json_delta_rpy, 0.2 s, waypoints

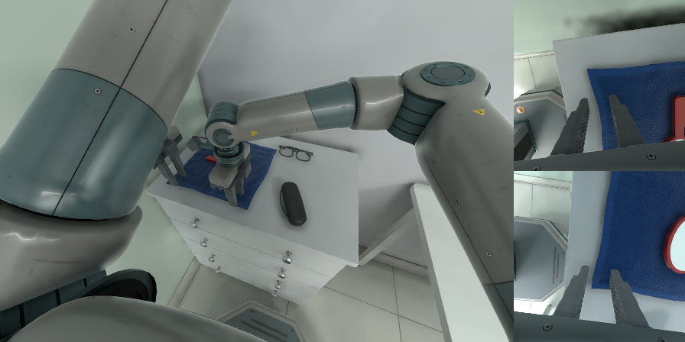R 418 201 885, 5 2 -100, 100 -2 5, 34. L 422 413 885, 6 -1 -100, 100 1 6, 33. Base. Camera 130 29 1353, 64 24 -73, 34 -94 0

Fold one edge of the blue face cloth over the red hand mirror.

{"right": {"position": {"x": -1.7, "y": 1.1, "z": -18.8}, "rotation": {"roll": 0.0, "pitch": 0.0, "yaw": -0.2}}, "left": {"position": {"x": -1.0, "y": 0.0, "z": -18.5}, "rotation": {"roll": 0.3, "pitch": 0.7, "yaw": -0.5}}, "base": {"forward": 0.1, "left": 0.1, "turn_left": 0.0}}
